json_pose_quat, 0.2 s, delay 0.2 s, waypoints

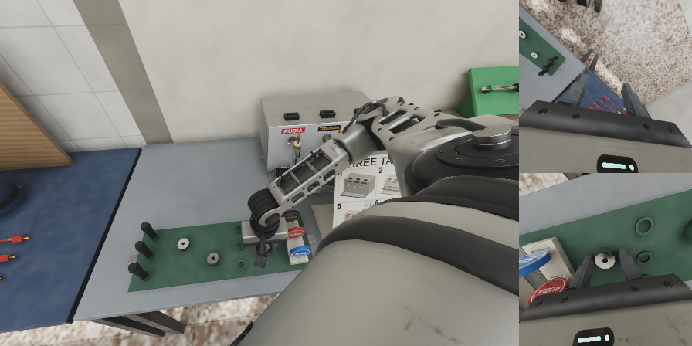R 274 -224 771, 0 0 -100, 57 82 0, 47. L 320 330 1159, 1 0 -100, 0 100 0, 61. Base. Head -42 47. Camera 100 -53 1346, 51 -45 -73, -66 -75 0
{"right": {"position": [0.274, -0.224, 0.771], "rotation": [0.001, 0.299, 0.954, 0.000], "gripper": 0.047}, "left": {"position": [0.320, 0.330, 1.159], "rotation": [0.003, 0.002, 1.000, 0.000], "gripper": 0.061}, "base": [0.000, 0.000, 0.000], "head": [-0.726, 0.821]}

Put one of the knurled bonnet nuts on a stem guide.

{"right": {"position": [0.274, -0.224, 0.770], "rotation": [0.001, 0.300, 0.954, -0.001], "gripper": 0.000}, "left": {"rotation": [0.007, 0.000, 1.000, -0.001]}, "head": [-0.723, 0.821]}
